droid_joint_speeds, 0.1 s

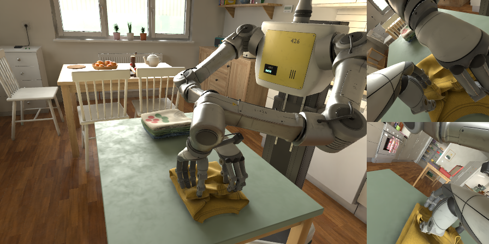R joints 58 17 -67 91 57 -42 3, 593 199 45, 5 23 -97, 22 95 23, 39, tips 14 23 134, 25 79 135, 7 79 135, -12 79 131. L joints 56 31 -41 74 79 -89 -61, 700 158 46, 5 22 -98, 22 95 22, 40, tips 14 -23 134, 25 -79 135, 7 -78 135, -11 -79 132. Torso joints 694. Camera 1066 560 489, -56 -72 -41, -80 59 5

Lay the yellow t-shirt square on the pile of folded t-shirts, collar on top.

[0.04, -0.09, -0.01, -0.12, 0.02, 0.02, -0.02, 0.62, 0.000, 0.000, 0.000, 0.000, 0.000, 0.000, 0.000, 0.000, 0.000, 0.000, 0.000, 0.000, -0.01, 0.04, 0.02, -0.05, 0.02, -0.01, -0.09, 0.62, 0.000, 0.000, 0.000, 0.000, 0.000, 0.000, 0.000, 0.000, 0.000, 0.000, 0.000, 0.000, 0.000]
